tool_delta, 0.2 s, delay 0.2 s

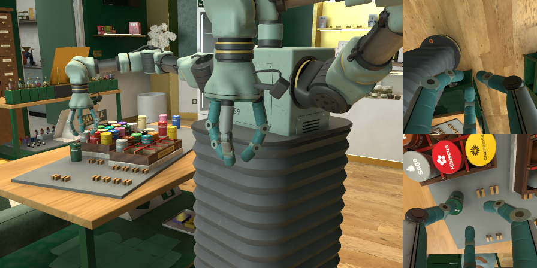R -456 334 1458, 0 100 -1, 44 -1 -90, 52, tips 0 -34 146, 30 17 147, -29 17 146. L 51 179 610, 0 100 0, -32 0 -95, 26, tips 0 21 147, 18 -10 147, -18 -11 147. Base. Camera 470, 0 23 97, 100 0 0

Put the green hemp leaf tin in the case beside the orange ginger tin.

R469474527501500506501i500500500m500500500 L500500500500500500499t500500501i500500500m500500500 B500500500
